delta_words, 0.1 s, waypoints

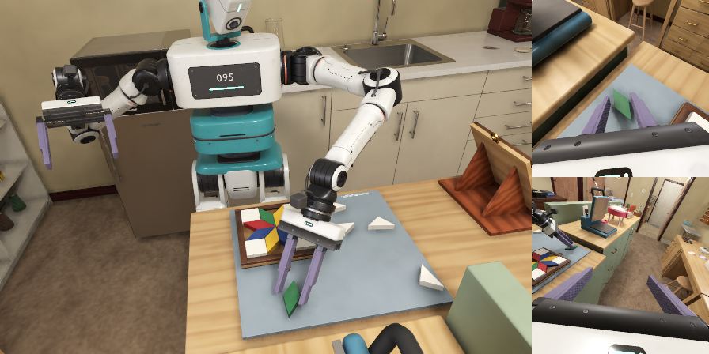R -444 399 691, 35 44 -83, -89 -11 -44, 128. L 19 624 470, -33 79 -52, -84 0 54, 48. Base. Camera 669, -3 57 82, 100 6 0

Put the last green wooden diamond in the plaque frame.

R right 0 tipaway 0 L down 2 tipaway 0 B499500500
